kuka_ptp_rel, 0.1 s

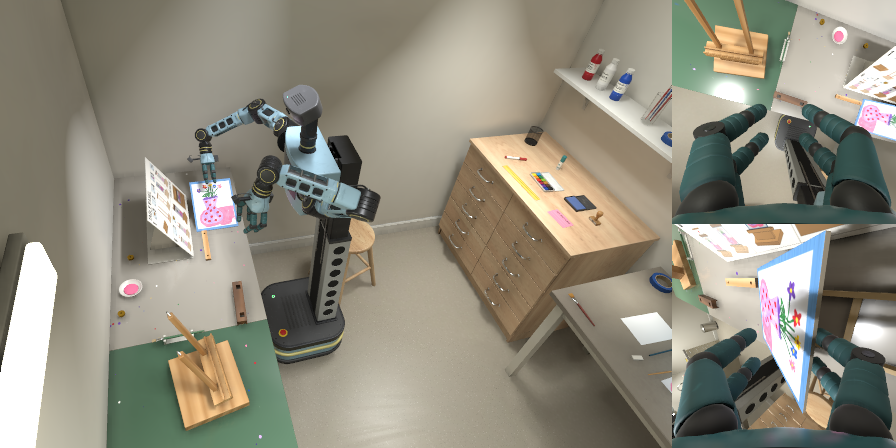R joints 41 77 -68 74 131 -72 67, 402 -397 132, -1 67 -75, 2 -75 -67, 56, tips 19 -36 131, 19 36 131, -19 36 131, -19 -36 131. L joints 32 131 4 119 -45 87 -51, 340 335 551, 31 0 -95, 26 -96 9, 36, tips 19 26 131, 19 -26 131, -19 -26 131, -19 26 131. Torso joints 791. Base. Camera 499 1351 1589, -30 -65 -70, -94 31 12

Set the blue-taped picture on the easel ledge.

R: PTP_REL {A1 0.38, A2 1.27, A3 0.38, A4 2.83, A5 -0.46, A6 0.60, A7 2.06}
R: GRIP(54.6)
L: GRIP(36.3)
